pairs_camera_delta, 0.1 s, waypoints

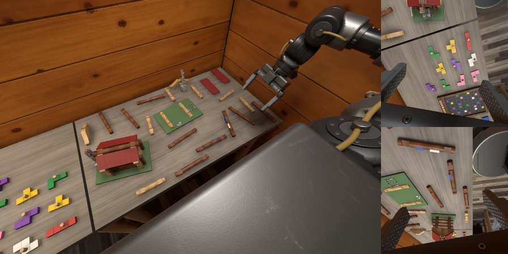R 263 -123 631, -45 61 66, 50 78 -38, 110. L -497 7 284, 0 57 82, 0 82 -57, 110. Base. Camera 1500, 0 -57 -82

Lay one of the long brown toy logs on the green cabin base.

R: position x=-38 y=+9 z=+24 rotation rx=+8.7 ry=-15.1 rz=-19.9 | L: position x=+0 y=+1 z=+0 rotation rx=+0.0 ry=+0.4 rz=+0.6 | base forward=+0 left=+0 turn_left=+0.0
